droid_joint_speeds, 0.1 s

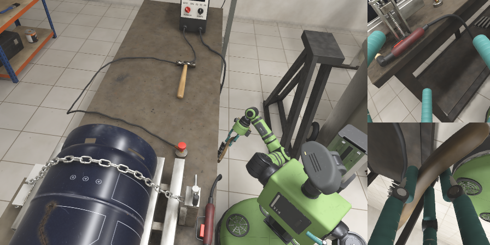R joints -55 -2 111 105 -91 109 18, -100 -501 532, 48 -6 -87, -87 11 -48, 29. L joints 70 44 -8 121 -58 67 6, 336 83 984, 9 -99 -7, -99 -9 8, 102. Torso joints 337. Camera 776 39 1765, -45 -50 -74, -78 62 6

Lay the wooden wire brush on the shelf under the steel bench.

[0.05, 0.01, 0.00, 0.13, 0.14, 0.05, 0.16, 0.80, 0.00, 0.00, 0.00, 0.00, 0.00, 0.00, 0.00, 0.00, 0.000]
